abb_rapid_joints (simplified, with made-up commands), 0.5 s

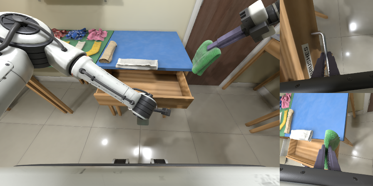R joints 126 58 -124 73 -45 67 14, 591 -337 959, 36 48 -80, -4 -85 -53, 9. L joints 100 3 -120 114 61 -70 29, 405 -16 700, 44 -2 -90, -90 3 -44, 12. Torso joints 219. Base. Head 0 52. Camera 146 0 1181, 62 0 -78, 0 -100 0
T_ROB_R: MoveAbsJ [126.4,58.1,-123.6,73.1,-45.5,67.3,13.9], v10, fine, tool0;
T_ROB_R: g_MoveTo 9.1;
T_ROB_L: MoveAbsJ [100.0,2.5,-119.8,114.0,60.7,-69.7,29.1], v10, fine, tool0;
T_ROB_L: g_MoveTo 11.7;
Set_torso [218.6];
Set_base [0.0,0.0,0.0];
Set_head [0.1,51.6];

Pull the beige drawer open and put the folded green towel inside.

T_ROB_R: MoveAbsJ [126.7,58.2,-123.6,73.4,-45.7,67.3,14.0], v10, fine, tool0;
T_ROB_R: g_MoveTo 5.3;
T_ROB_L: MoveAbsJ [99.8,2.7,-118.6,115.8,63.4,-70.1,29.2], v40, fine, tool0;
T_ROB_L: g_MoveTo 0.0;
Set_base [0.2,0.0,0.0];
Set_head [0.2,51.6];
